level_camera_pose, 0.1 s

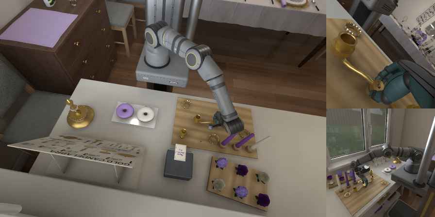R 322 781 392, 0 100 0, 16 0 99, 22, tips 13 21 104, 18 55 105, 3 56 105. Base. Camera 1597, 4 86 52, 100 -5 0
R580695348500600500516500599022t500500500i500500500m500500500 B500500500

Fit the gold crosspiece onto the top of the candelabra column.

R581690348500600500517500599007t501513497i500491497m500495499
